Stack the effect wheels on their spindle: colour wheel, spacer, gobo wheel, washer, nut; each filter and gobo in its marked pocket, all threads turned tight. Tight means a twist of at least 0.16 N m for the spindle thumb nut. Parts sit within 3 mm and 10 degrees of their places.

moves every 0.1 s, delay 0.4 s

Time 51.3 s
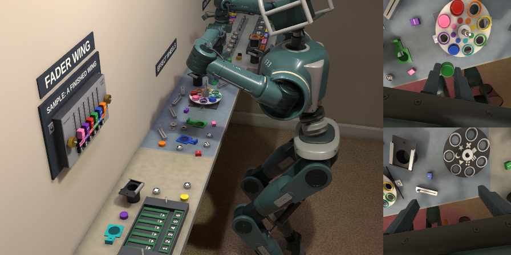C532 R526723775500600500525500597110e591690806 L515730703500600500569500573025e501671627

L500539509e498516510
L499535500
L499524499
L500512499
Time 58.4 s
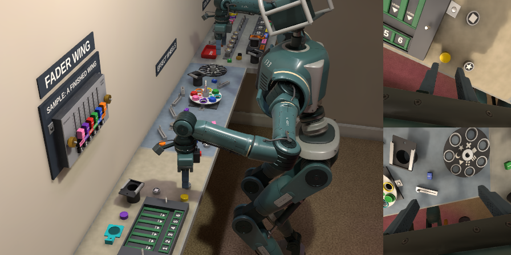C532 R526723775500600500525500597110e591690806 L489746552500600500497500600033e561709542

L499524499
L500515500
L500507500
hold
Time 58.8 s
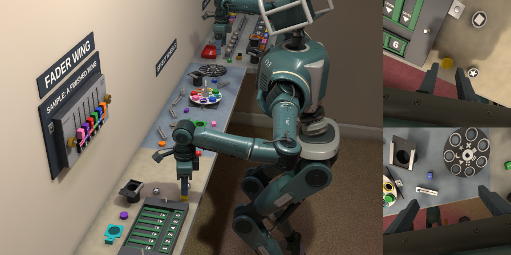C532 R526723775500600500525500597110e591690806 L488755550500600500497500600033e562709542

hold
L500500500500500500483
hold
hold
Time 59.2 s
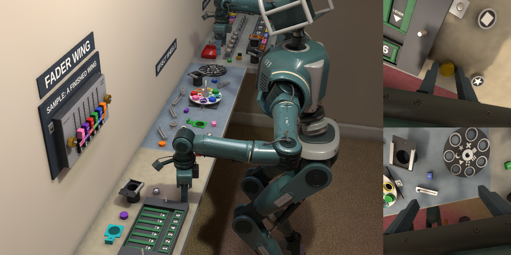C532 R526723775500600500525500597110e591690806 L488759550500600500497500600033e562709542

hold
hold
hold
R502500505500502500500 L500490500
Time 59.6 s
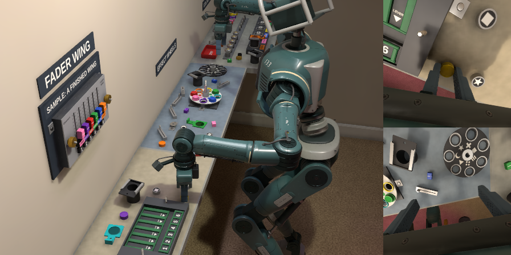C532 R526723775500600500525500597110e591690806 L488759550500600500497500600024e562709542

R504500511500504500500 L500479500
R507500517500506500500 L500463501
R508500520500506500500 L500453501
R507500518500505499500 L501447506
R505500513500504499500 L502450515
R502500507 L504465532499502499500
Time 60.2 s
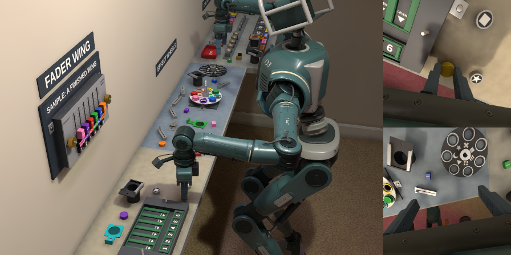C532 R527723777500600500527500596110e592691806 L488755550500600500497500600024e562709542

L506481546499503499500
L507493554500503500500
L507498557501502500500
L507501558501502500500
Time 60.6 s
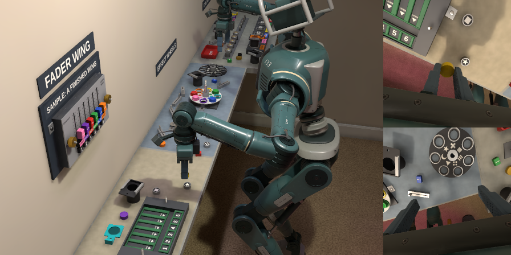C532 R530723784500600499535500594110e597693807 L488733554500600500497500600024e556705542

L507502558501502499500
L507501557501503499500
L506501556e474483511
L506501557500502500500e471478513
